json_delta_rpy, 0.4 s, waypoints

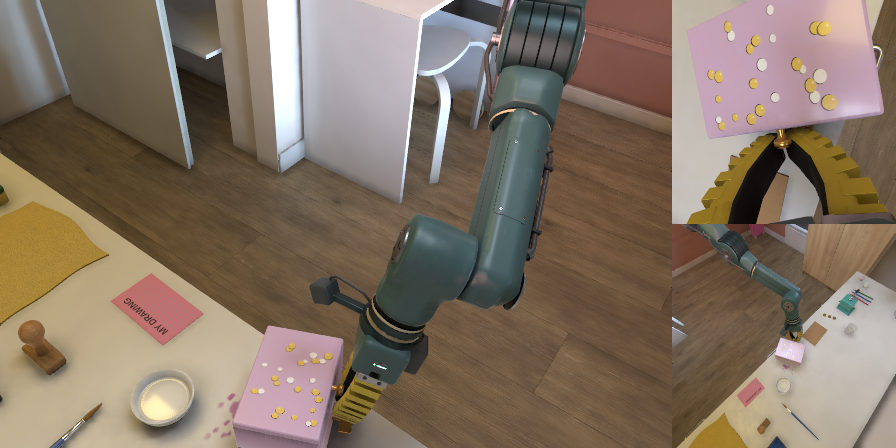R 521 58 70, 35 -16 -92, -84 -49 -23, 3. Camera 822 270 703, -58 -45 -68, -62 78 1

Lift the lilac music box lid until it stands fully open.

{"arm": {"position": {"x": -0.2, "y": -5.4, "z": 33.9}, "grip": 0.07}}
